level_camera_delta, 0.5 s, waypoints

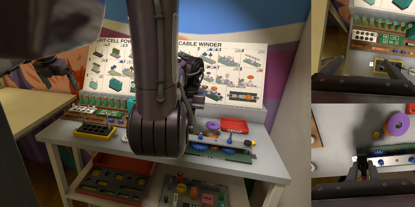R 114 363 598, 0 100 0, 97 0 -23, 26. L -380 273 730, 7 94 34, 98 0 -19, 110. Base. Camera 457, 0 43 90, 100 -1 0

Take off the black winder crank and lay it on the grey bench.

R435553536500500500474 L500500500 B500500500
